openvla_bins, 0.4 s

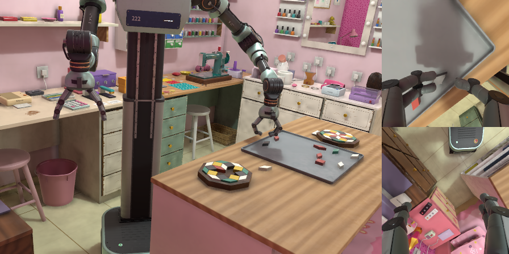R -358 -39 1192, -8 94 33, 97 0 24, 126, tips 0 -75 146, 12 74 147, -12 74 147. L 341 40 1685, -8 94 33, -100 -8 -2, 30, tips 0 24 130, 12 -23 130, -12 -23 130. Base. Camera 629, 8 -94 -33

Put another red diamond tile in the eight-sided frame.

128 128 128 128 128 128 255 128 128 128 128 128 128 128 128 128 174 111 186 124 169 143 61 128 128 128 128 128 128 128 128 128 128 128 128
